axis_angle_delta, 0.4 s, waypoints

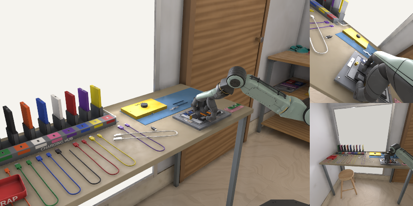R 523 -147 827, 2 -3 -100, 64 -77 3, 21, tips 22 28 129, 23 85 130, 8 52 89, -13 48 79. Base. Camera 767 991 1388, -2 -92 -39, -100 1 1

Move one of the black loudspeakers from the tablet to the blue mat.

position: 0.1 0.0 -0.8; rotation: 0.94 0.16 0.31 0.1; gripper: 2.2; thumb: 0.0 0.0 0.0; index: 0.0 0.0 0.0; middle: 0.0 0.0 0.0; ring: 0.0 0.0 0.0
base: 0.0 0.0 0.0
